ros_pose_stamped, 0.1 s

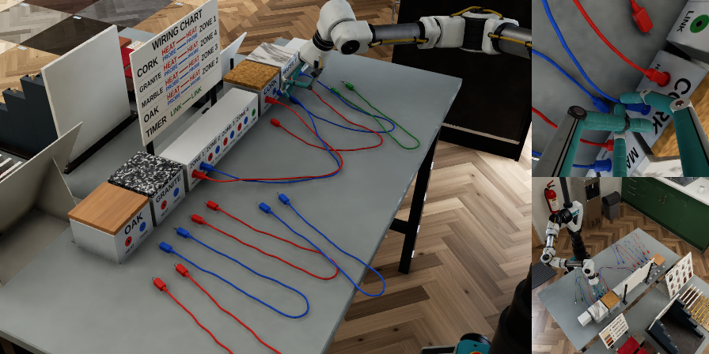R 749 -376 43, 45 -8 -89, 88 -15 45, 22, tips 0 37 173, 8 2 199, -6 3 200. Base. Camera 284 1056 936, 27 -73 -62, -94 -35 0
pose: {position: {x: 0.7486, y: -0.3758, z: 0.0434}, orientation: {x: 0.744, y: 0.626, z: 0.149, w: 0.180}}
gripper: {position: 0.0219}
thumb: {thumb_x: 0.0000, thumb_y: 0.0371, thumb_z: 0.1730}
index: {index_x: 0.0081, index_y: 0.0018, index_z: 0.1993}
middle: {middle_x: -0.0060, middle_y: 0.0026, middle_z: 0.1996}
base: {forward: 0.0000, left: 0.0000, turn_left: 0.000}

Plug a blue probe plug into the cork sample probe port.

pose: {position: {x: 0.7652, y: -0.3764, z: 0.0470}, orientation: {x: 0.743, y: 0.626, z: 0.151, w: 0.182}}
gripper: {position: 0.0231}
thumb: {thumb_x: 0.0000, thumb_y: 0.0373, thumb_z: 0.1722}
index: {index_x: -0.0064, index_y: 0.0032, index_z: 0.1951}
middle: {middle_x: 0.0096, middle_y: 0.0032, middle_z: 0.1945}
base: {forward: 0.0001, left: 0.0000, turn_left: 0.000}
